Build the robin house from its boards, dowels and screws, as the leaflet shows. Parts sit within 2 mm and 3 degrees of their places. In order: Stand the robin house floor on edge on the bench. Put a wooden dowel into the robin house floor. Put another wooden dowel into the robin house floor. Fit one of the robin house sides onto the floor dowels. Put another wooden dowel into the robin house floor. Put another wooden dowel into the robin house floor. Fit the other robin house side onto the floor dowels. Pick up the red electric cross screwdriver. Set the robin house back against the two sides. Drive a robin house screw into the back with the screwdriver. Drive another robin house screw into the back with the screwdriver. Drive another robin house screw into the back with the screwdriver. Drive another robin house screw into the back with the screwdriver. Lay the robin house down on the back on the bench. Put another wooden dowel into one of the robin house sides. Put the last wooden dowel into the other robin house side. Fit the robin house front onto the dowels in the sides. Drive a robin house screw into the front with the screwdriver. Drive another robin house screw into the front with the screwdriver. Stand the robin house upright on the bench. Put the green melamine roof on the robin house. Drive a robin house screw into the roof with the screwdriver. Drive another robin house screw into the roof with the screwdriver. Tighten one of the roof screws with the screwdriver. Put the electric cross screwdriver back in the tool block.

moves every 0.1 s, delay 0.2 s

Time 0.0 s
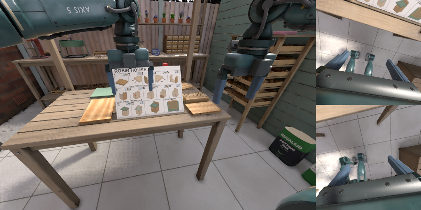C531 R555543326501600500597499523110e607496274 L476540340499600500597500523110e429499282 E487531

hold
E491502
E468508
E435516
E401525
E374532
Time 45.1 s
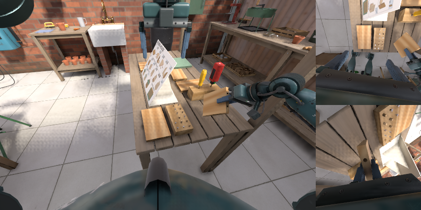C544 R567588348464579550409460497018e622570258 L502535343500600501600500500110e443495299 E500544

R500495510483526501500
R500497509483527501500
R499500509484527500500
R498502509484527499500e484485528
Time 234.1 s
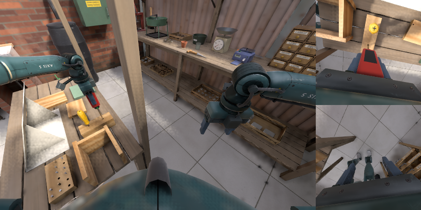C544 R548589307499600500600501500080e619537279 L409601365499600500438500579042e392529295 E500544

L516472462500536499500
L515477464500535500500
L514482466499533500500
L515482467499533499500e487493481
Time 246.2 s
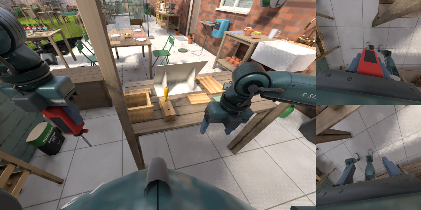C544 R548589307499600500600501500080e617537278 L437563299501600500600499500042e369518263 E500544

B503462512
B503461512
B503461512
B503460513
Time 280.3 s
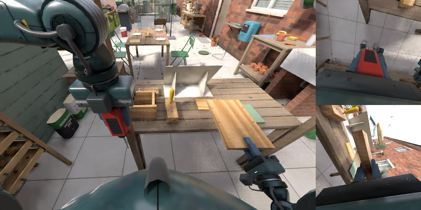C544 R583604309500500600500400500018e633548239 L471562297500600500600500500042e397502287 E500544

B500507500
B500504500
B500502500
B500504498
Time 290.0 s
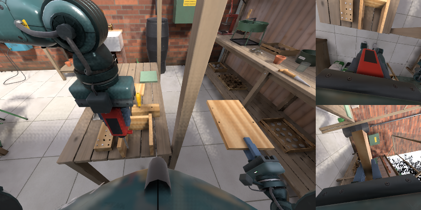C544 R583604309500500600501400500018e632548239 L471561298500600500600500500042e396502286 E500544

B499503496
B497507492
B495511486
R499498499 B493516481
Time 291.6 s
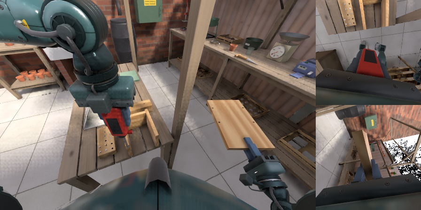C544 R583604309500500600500400500018e633548242 L471561298500600500600500500042e397502286 E500544

B486538456
B487537458
B487535460
B488532463
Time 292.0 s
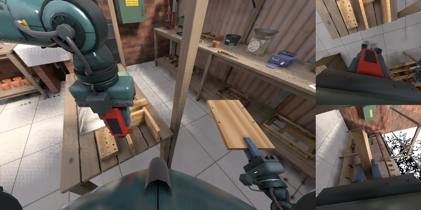C544 R583604309500500600500400500018e633548242 L471561298500600500600500500042e397502286 E500544

B489529465
B490526469
B491523474
B493519479
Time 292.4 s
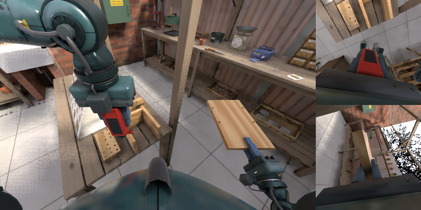C544 R583604309500500600500400500018e633548241 L471561298500600500600500500042e397502286 E500544

B495515483
B496510488
B497506493
hold
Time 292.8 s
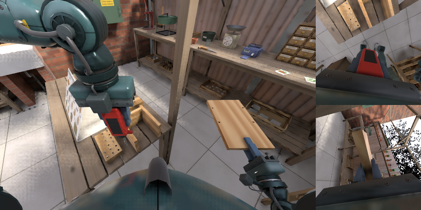C544 R583604309500500600500400500018e632548240 L471561298500600500600500500042e396502287 E500544

hold
hold
R495501498502496500500 L497502503
R488502495502492500500 L492507507
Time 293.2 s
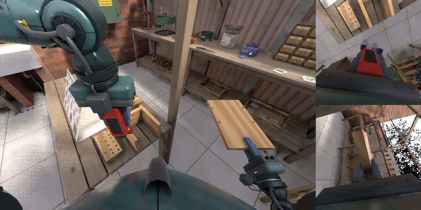C544 R583604309500500600500400500018e631548239 L471561298500600500600500500042e396502287 E500544

R478505491501485500500 L484514515
R469507488501479500500 L478520522
R463509485501474500500 L473524527
R458511482501472500500 L471527529
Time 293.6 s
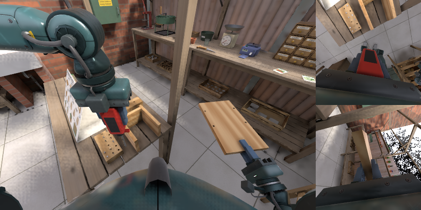C544 R576606306483500599500400500018e631548238 L466566302500600500600500500042e393505287 E500544

R456512481501474500500 L470528530e483519493
R453513481501476500500 L469529531e485518493
R450513484501481501500 L469529532e487517494
R448514488501485501500 L468529532
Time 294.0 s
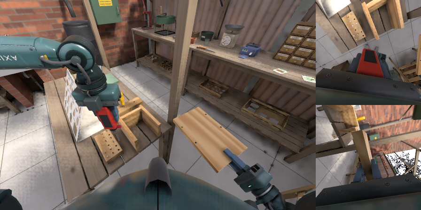C544 R559611298446500584500400500018e631549239 L454578315500600500600500500042e386514285 E500544

R449513497501491501500 L468529532
R453511506 L470528531
R458509514501502502500 L473527528501501499500
R464507518502504502500 L475527525
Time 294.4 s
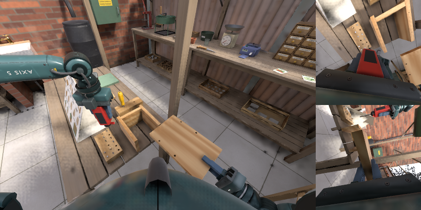C544 R538617295431501572499400500018e628561244 L441591328500600499600500500042e382522283 E500544

R474504516502504501500 L481525519
R484502510501503501500e490515510 L488520512
R493500505 L495513506
L499507502
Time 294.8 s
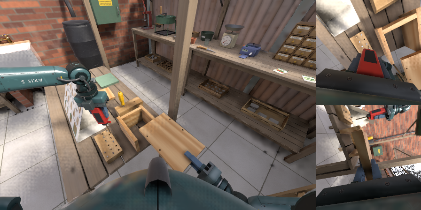C544 R524620301435501576499400500018e622575249 L431602338501600500600499499042e381528283 E500544

L500503500
hold
R500498500502500502500
hold
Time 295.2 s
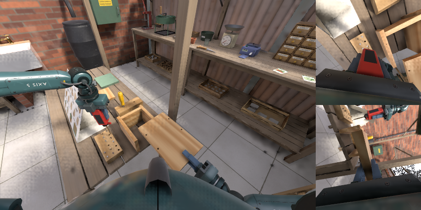C544 R523621302435501576499400501018e620577251 L430606339501600500600499499042e381530284 E500544

hold
hold
L500500498
L500502496
L499504494
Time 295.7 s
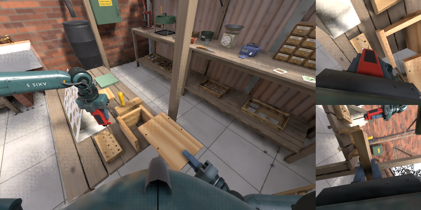C544 R523621302435500576500400500018e620577251 L430606339501600500600499499042e381530284 E500544

L499505493
L499504495
L499503497
hold
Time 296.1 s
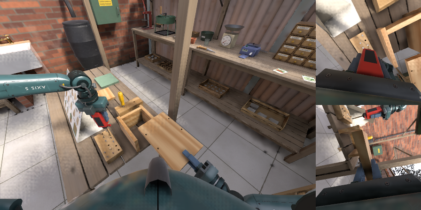C544 R523621302435500576500400500018e620577251 L430608337501600500600499499042e380531283 E500544

hold
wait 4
L501498501
hold
hold
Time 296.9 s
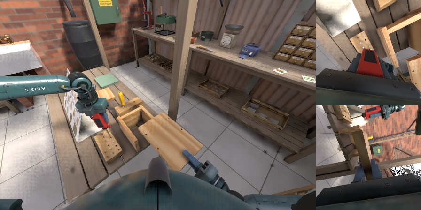C544 R523621302435500576500400500018e620577251 L429609336501600500600499499042e380531283 E500544

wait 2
L499502499
L499504499
L499506499
L499506499
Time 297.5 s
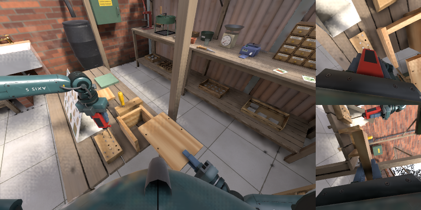C544 R523621302435500576500400500018e620577251 L430609337501600500600499499042e380531283 E500544

L500505499
R500499500 L499504499
L499503499
L499502499
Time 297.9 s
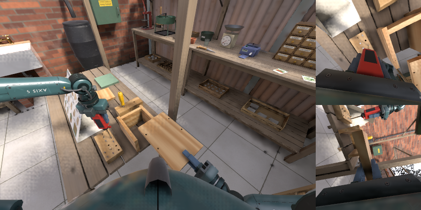C544 R523621302435500576500400500018e620577252 L429610337501600501600499499042e380532283 E500544

hold
hold
hold
hold
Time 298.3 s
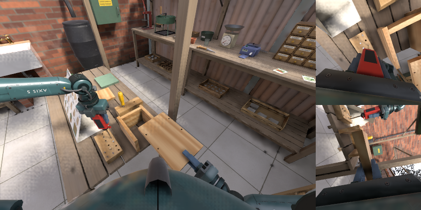C544 R523621302435500576500400500018e620577251 L429611336501600500600499499042e380532283 E500544

R501498501 L500498500
R502498502 L500496500
R504498504 L500495500
R505498504 L500493500
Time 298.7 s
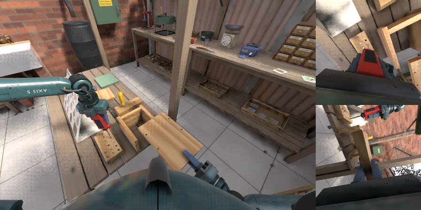C544 R523621302435500576500400500018e620577251 L429611336501600500600499499042e380532283 E500544

R504498504 L500492500
R503497503501501501500 L500491500
L500489500
L500487499
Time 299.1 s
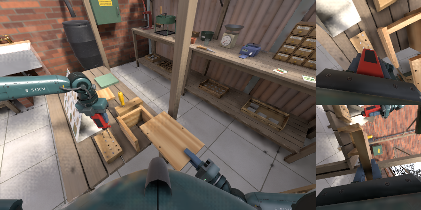C544 R525620304435500576500400500018e621576251 L429608336501600500600499499042e380532283 E500544

R500499500 L501486499
L500486500
L500484501
L500483500
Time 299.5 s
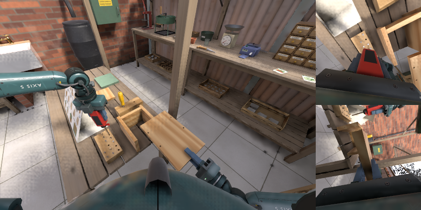C544 R526620304436500577500400501018e621576251 L429604336501600500600499499042e379530282 E500544

L500484500
L502481501
L511468506501501499500
L521455512502501498500e511480508
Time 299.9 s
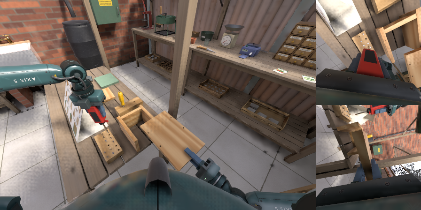C544 R526620304436500577500400501018e621576251 L429597336501600500600499499042e379528281 E500544

L529453516502502498500
L534458518502502499500
L537466520
L539471521500501500500
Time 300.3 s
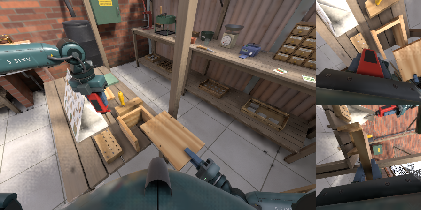C544 R526620304436500577500400501018e621576251 L437581341503600502600497498042e383521285 E500544

L540477522500500501500
L541482522500499502500
L539491521499498502500e543492522
L535499518498497502500
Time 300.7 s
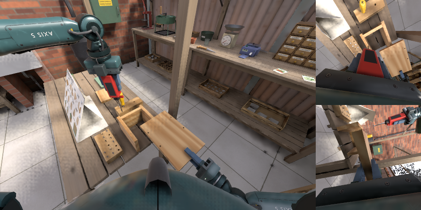C544 R526620304436500577500400501018e621576251 L453569349503600502600497496042e397516295 E500544

L525504514
L516505508499499501500
hold
L502500500
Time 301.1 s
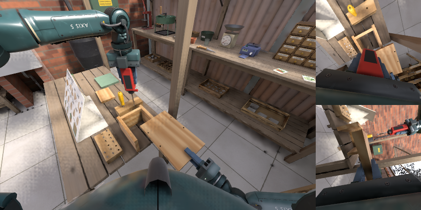C544 R525620304436500577500400501018e621576251 L468568357500600500600500500042e414514303 E500544

hold
hold
hold
R495499503
R488499507
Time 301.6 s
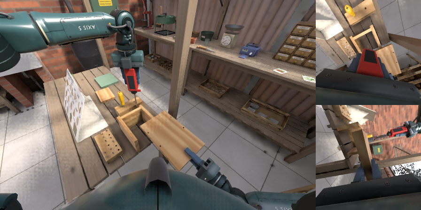C544 R526620304436500577500400501018e621576251 L470569358500600499600500500042e416515304 E500544

R479499513
R471499518
R465499521
R462499523
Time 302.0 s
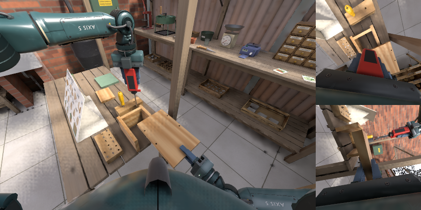C544 R519620308436501577500400501018e618579253 L470569358500600499600500500042e416515304 E500544

R460500523
R462499522502500502500e470520521
R467499520
R474500516
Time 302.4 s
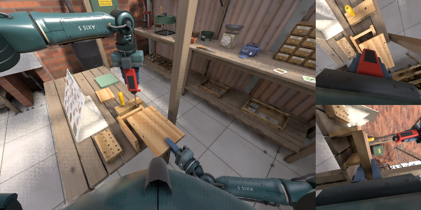C544 R503621318436501577500400501018e608589260 L470569358500600500600500500042e416515304 E500544

R479501513
R483501510
R488500507
R493499504
